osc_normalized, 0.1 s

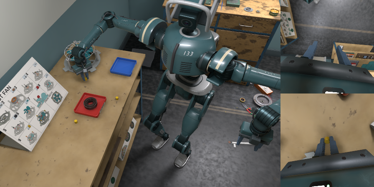R 374 -508 37, 0 0 -100, 99 -16 0, 16. L 266 484 196, 0 0 -100, -31 95 0, 60. Base. Camera 907 467 1065, -49 -45 -75, -66 75 -2

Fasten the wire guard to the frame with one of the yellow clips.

[-0.036, -0.068, 0.117, 0.000, 0.000, 0.000, 1.00, 0.000, 0.000, 0.000, 0.000, 0.000, 0.000, -0.09, 0.000, 0.000, 0.000]
